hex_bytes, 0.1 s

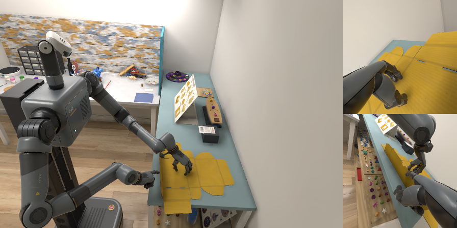R -74 946 685, 3 100 2, 78 -3 63, 2, tips 39 71 102, 33 144 94, 6 35 69, -12 28 70. L 121 959 813, 0 100 -1, -95 0 32, 43, tips 17 -23 123, 27 -80 125, 6 -84 124, -16 -89 121. Base. Camera 1838, 4 56 83, 100 -7 0

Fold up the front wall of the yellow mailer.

7CB8317F786980580FFCE8008008007FA7E98208008187E47FF8097EF8008008008008008006F07FD8248007FF7EA7FF8007F37FA800800800800800800
